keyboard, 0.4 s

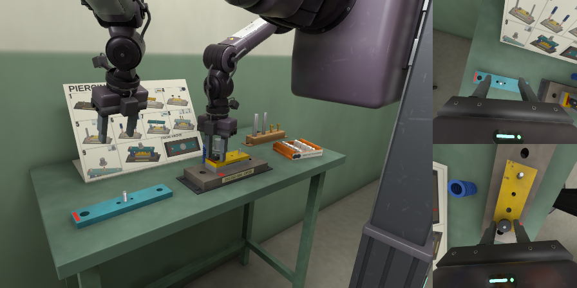R 11 315 780, 0 100 1, 85 0 -52, 38. L -230 209 629, -25 94 24, 68 -1 74, 60. Base. Camera 391, 1 34 94, 100 -4 0

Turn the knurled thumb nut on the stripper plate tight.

R> q48
